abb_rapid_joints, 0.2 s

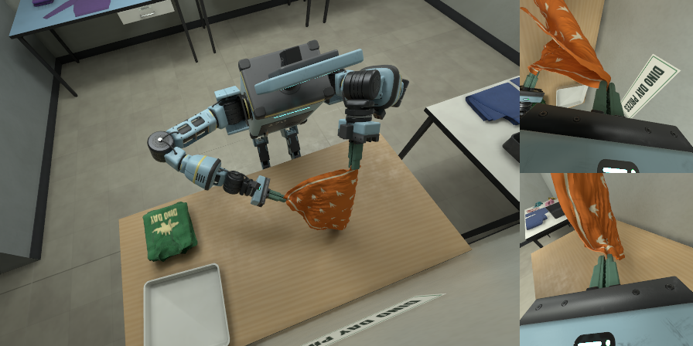R joints 147 69 -130 126 -34 6 -57, 499 -166 244, 48 81 -34, 86 -51 0, 2. L joints 146 9 -66 68 -102 96 150, 587 8 543, 62 -22 -75, 78 8 62, 3. Torso joints 394. Base. Camera 848 -309 1131, -48 9 -87, 31 95 -7
T_ROB_R: MoveAbsJ [147.4,68.7,-130.4,126.2,-34.0,6.3,-56.8], vmax, fine, tool0;
T_ROB_R: g_MoveTo 1.9;
T_ROB_L: MoveAbsJ [146.2,9.2,-65.7,68.3,-102.0,95.8,150.3], vmax, fine, tool0;
T_ROB_L: g_MoveTo 2.9;
Set_torso [394.0];
Set_base [0.0,0.0,0.0];

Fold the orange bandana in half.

T_ROB_R: MoveAbsJ [150.0,66.5,-127.3,120.4,-36.1,19.8,-52.3], vmax, fine, tool0;
T_ROB_R: g_MoveTo 0.0;
T_ROB_L: MoveAbsJ [145.9,11.1,-65.6,69.8,-101.3,96.5,148.1], vmax, fine, tool0;
T_ROB_L: g_MoveTo 5.1;
